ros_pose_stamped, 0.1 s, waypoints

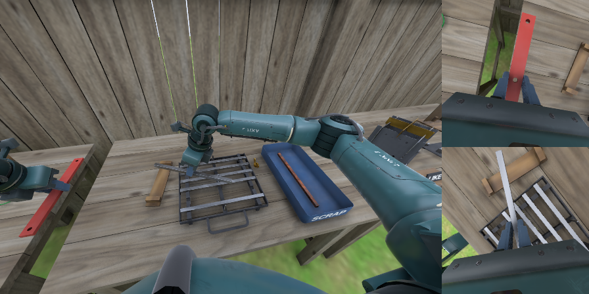R 476 2 125, 11 29 -95, 88 -47 -4, 12. L 481 386 136, 42 -1 -91, -1 -100 0, 28. Base. Head -13 40. Camera 113 -18 522, 75 -17 -64, -22 -98 0
right_pose: {position: {x: 0.4756, y: 0.0023, z: 0.1254}, orientation: {x: -0.848, y: -0.508, z: -0.120, w: 0.097}}
right_gripper: {position: 0.0115}
left_pose: {position: {x: 0.4806, y: 0.3865, z: 0.1358}, orientation: {x: 0.977, y: -0.006, z: 0.214, w: 0.003}}
left_gripper: {position: 0.0276}
base: {forward: 0.0000, left: 0.0000, turn_left: 0.000}
head: {pan: -0.220, tilt: 0.700}

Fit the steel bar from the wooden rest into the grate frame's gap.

right_pose: {position: {x: 0.4396, y: -0.0522, z: 0.1258}, orientation: {x: -0.726, y: -0.670, z: -0.111, w: 0.107}}
right_gripper: {position: 0.0000}
left_pose: {position: {x: 0.4794, y: 0.3862, z: 0.1377}, orientation: {x: 0.977, y: -0.006, z: 0.212, w: 0.002}}
left_gripper: {position: 0.0000}
base: {forward: 0.0000, left: 0.0005, turn_left: 0.001}
head: {pan: -0.227, tilt: 0.698}
